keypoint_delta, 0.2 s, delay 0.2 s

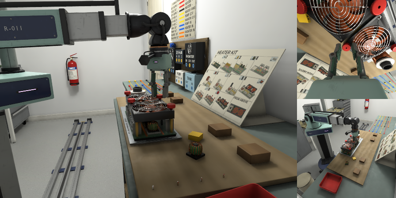R 35 149 695, 0 100 0, -86 0 50, 31. Base. Camera 276, -1 24 97, 100 3 0

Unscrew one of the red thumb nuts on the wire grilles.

R500500500486500506514500495 B500500500
